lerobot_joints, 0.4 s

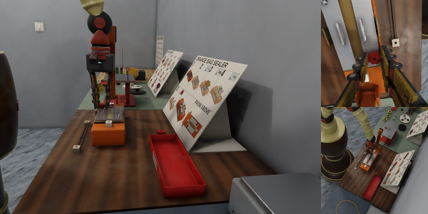R joints 15 15 45 100 1 19 -78, 472 -116 86, 0 1 -100, -88 48 0, 23. Torso joints 259. Base. Camera 242 -908 312, 50 82 -28, 86 -51 5
{"j1.pos": 15.1, "j2.pos": 15.1, "j3.pos": 44.9, "j4.pos": 100.3, "j5.pos": 1.3, "j6.pos": 19.3, "j7.pos": -77.6, "grip.pos": 17, "t1.pos": 258.7, "forward.pos": 0.0, "left.pos": 0.0, "turn_left.pos": 0.0}

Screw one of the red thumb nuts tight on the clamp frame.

{"j1.pos": 15.1, "j2.pos": 15.3, "j3.pos": 44.5, "j4.pos": 100.5, "j5.pos": 0.9, "j6.pos": 19.7, "j7.pos": -26.0, "grip.pos": 8, "t1.pos": 258.7, "forward.pos": -0.1, "left.pos": 0.0, "turn_left.pos": 0.0}
